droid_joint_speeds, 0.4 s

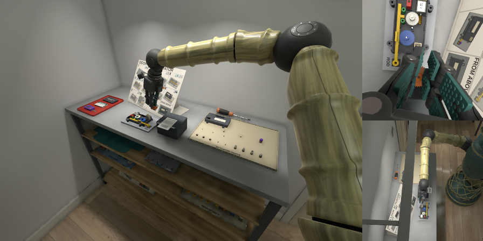R joints 124 21 59 84 -60 -61 12, 866 15 133, 23 19 -95, 65 -76 0, 11. Torso joints 483. Base. Camera 138 -16 491, 82 -14 -55, -17 -98 0

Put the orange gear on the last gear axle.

[-0.18, -0.34, 0.04, -0.39, 0.04, 0.01, -0.02, 1.00, -0.001, 0.000, 0.000, 0.000]
